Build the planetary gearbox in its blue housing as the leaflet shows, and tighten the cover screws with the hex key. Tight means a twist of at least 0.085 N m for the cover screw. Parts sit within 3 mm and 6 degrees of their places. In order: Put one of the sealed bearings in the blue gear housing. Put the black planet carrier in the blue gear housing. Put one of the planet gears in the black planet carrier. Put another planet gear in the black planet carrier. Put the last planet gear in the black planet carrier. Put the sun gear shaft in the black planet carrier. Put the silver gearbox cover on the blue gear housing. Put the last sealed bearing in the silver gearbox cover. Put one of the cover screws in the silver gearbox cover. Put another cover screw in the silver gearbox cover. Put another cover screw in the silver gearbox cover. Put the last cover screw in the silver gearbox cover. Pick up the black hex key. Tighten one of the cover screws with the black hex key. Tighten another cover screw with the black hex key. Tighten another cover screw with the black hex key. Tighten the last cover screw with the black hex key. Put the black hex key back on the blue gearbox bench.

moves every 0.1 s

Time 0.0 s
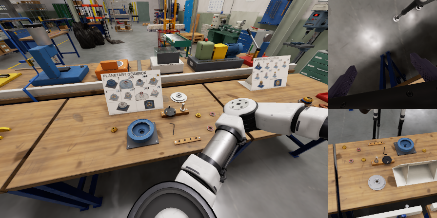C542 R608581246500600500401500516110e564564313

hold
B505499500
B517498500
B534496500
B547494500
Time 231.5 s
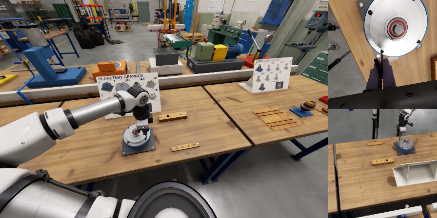C542 R476617333500600500485500599005e420549264

R500499500500499500500
hold
R500500500
hold
hold
R498502500500502500500
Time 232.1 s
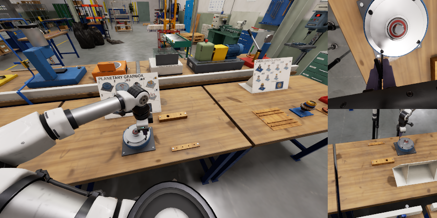C542 R476617333500600500484500599005e420548264

R495504499
R496505499500502500500
R498504500
R500504500
R500504500
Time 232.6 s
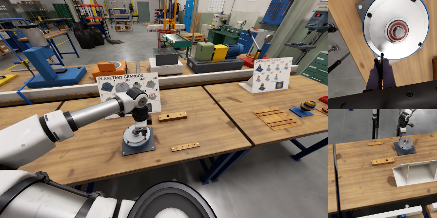C542 R475620333500600500487500599005e419550263

hold
R500501500
hold
hold
R500500500500524500500
R500500500501549500500
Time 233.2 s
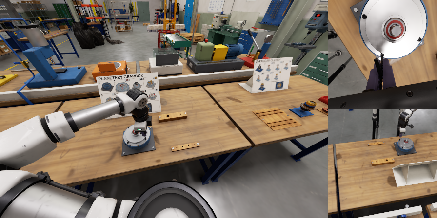C542 R475620333500600500509500600005e419551263

R500500500501561500500
R500500500500562500500e494521502
R500500500500562500500
R500500500500562500500
R499500500501563500500
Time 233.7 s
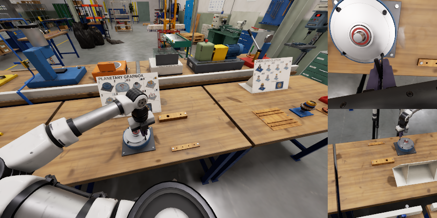C542 R475620333500600500593500536005e416561264

R500500500501563500500
R500500500500562500500
R500500500500562500500e498517503
R499500500500562500500
R499500500501562500500
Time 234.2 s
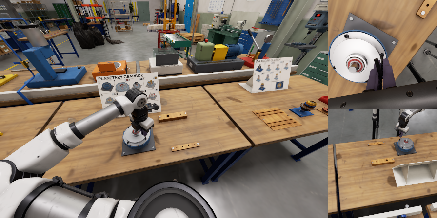C542 R475620333500600500573500432005e415569265

R500500500501562500500
R500500500500563500500
R500500500500563500500
R500500500500562500500
R500500500500562500500e500499501
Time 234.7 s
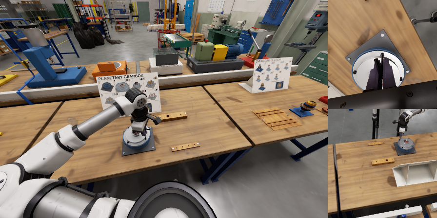C542 R475620333501600500471500404005e415575266

R500500500500563500500e500494500
R500500500501563500500
R500500500501562501500
R500500500500562501500
R500500500500563501500e499492499
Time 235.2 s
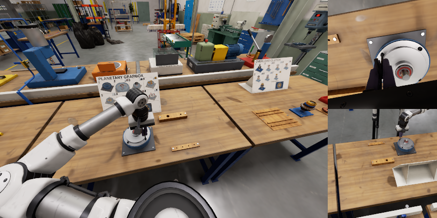C542 R475620333500600499401500484005e415576267

R500500500500563500500
R500500500501558500500
R500500500500537500500
R500500500500515500500
hold
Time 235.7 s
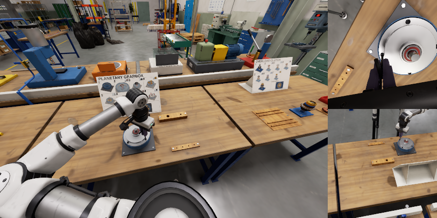C542 R475620333500600500413500549005e415575267

hold
R499491500500485500500
R499484500500469500500
R500487500500454500500e501479498
R500496500499445500500
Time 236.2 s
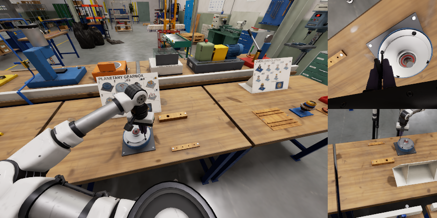C542 R475616333500600500400500503005e415570266

R500500500499439500500
R500500500500438499500
R500500500500438500500
R500501499499438500500
R500501500499438500500
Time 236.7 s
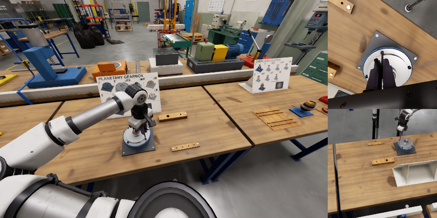C542 R475616333500600499453499412005e416562265

R499500500500438499500
R500500500500437500500
R500501499500437500500
R501501500500438500500
R500500500500438500500
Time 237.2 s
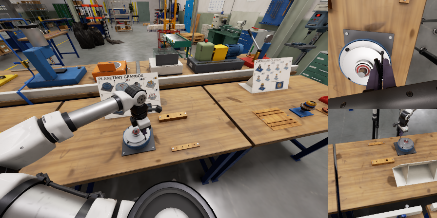C542 R475617333500600500559500419005e418552263

R500500499499438500500e502492498
R500500500500438500500e501497499
R500501500500438500500e498505500
R500501500500438500500e500499500
R500500500500437500500e499503501
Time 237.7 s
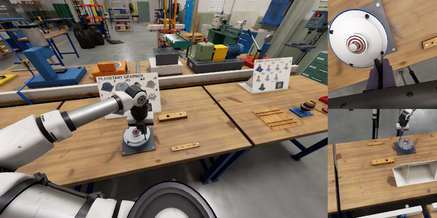C542 R475617333500600500599500517005e419550262

R500500500499437500500e500500501
R501501500499438500500e500500501
R500501500500438500500e500500501
R500500500500438500500
R500501500500440500500e500501501
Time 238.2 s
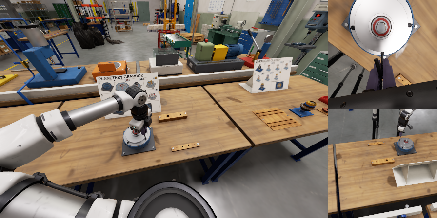C542 R475617333500600501528500596005e419549262

R500507500499455500500e497509503
R500512500500472500500e498509503
R500509500500487500500
hold
R500500500
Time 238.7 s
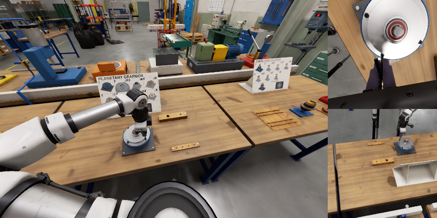C542 R475620333500600501492499600005e419552263

hold
R500500500500504500500
R500500500500524500500
R500500500500547500500
R500500500500560500500
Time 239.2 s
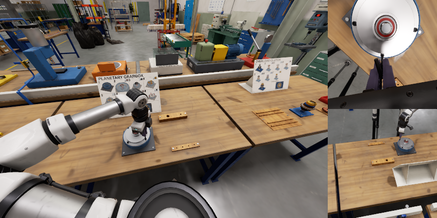C542 R475620333500600500536500593005e418554263

R500500500500562500500
R500500500501562500500
R500500500501561500500e495520501
R500500500501562500500
R500500500500562500500
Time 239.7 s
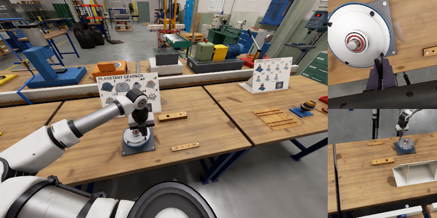C542 R475621333500600500600500509005e416563264

R500500500500562500500
R499500500500562499500
R499500500500562499500
R500500500501562500500
R500500500501562501500e499515503
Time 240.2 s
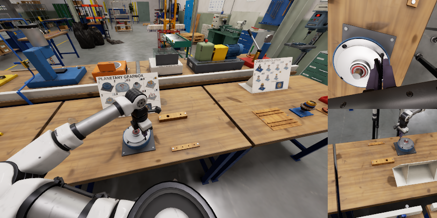C542 R475621333501600500553500415005e415570265

R500500500501562500500
R500500500500562500500
R500500500500562500500
R500500500500562501500e499496501
R500500500500562500500e500490499
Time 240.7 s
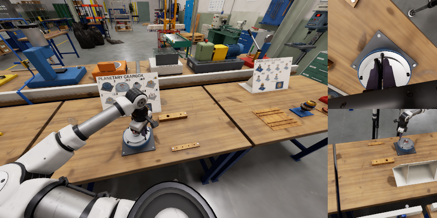C542 R475621333500600500447500415005e415575267

R500500500500562500500
R500500500501562500500
R500500500501562501500
R500500500501562501500e499495499
R500500500500562500500e500490499
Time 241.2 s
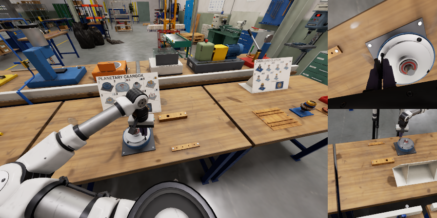C542 R475621333500600500400500510005e415575267

R500500500500558500500
R500500500500538500500
hold
R500500500500503500500
hold
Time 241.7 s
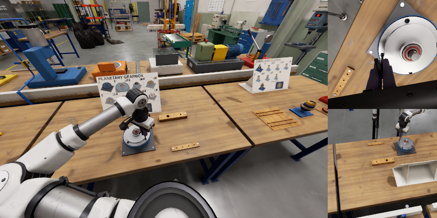C542 R475621333500600500415500552005e415575267

hold
R499491500500485500500
R499484500500469500500
R500486500500454500500
R500495500500444500500
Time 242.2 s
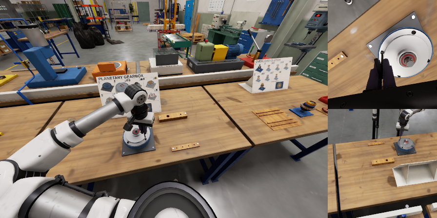C542 R475616333500600500400500506005e415570267

R500500500499439500500
R500501500499438500500
R500501500500438500500
R500501500500438500500
R500501500500438499500
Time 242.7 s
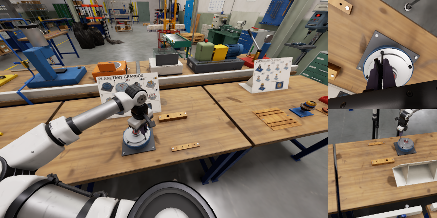C542 R475617333500600499450499413005e416562265

R500500500500438499500
R500500500500438500500e504478495
R500500499499438500500
R500501499499437500500
R500501500500437500500
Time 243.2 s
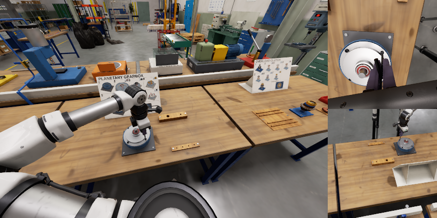C542 R475617333500600499557499418005e418552263

R500500500500438500500e501495498
R500500500500438500500
R500501500500438500500e499503500
R500500500500438500500e500501500
R501500500500438500500e499502500
